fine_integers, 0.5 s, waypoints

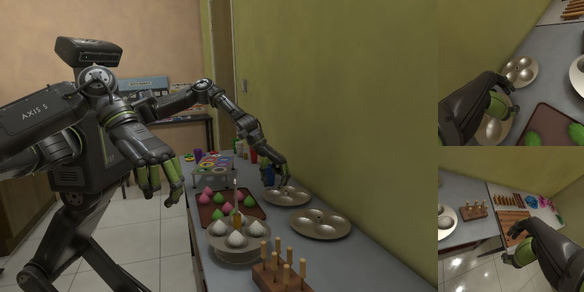R 421 -362 272, 0 0 -100, 94 -34 0, 42, tips 15 18 124, 24 76 125, 7 75 125, -10 40 66, -22 39 59. L 606 97 106, -4 -17 -98, -99 16 2, 32, tips 15 -23 124, 23 -70 125, 6 -70 125, -10 -40 66, -21 -40 59. Base. Camera 645 -784 479, -23 94 -25, 97 22 -7
42148,-36152,27166,-25715,-17991,29,4194,1451,1843,12425,2406,7558,12545,652,7516,12478,-1005,4011,6587,-2167,3923,5925,60611,9676,10605,19335,-22805,1564,3218,1473,-2323,12442,2350,-7041,12521,589,-7039,12484,-1014,-4018,6599,-2128,-3956,5927,0,0,0

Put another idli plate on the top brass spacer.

42144,-36156,27145,-25713,-17988,34,4177,1460,1821,12426,2404,7564,12543,647,7600,12474,-1007,4014,6603,-2143,3924,5927,64561,21834,6548,24011,-20169,-92,3189,1463,-2374,12365,2352,-7035,12523,592,-7046,12480,-1020,-4009,6599,-2095,-3960,5932,3,-13,3
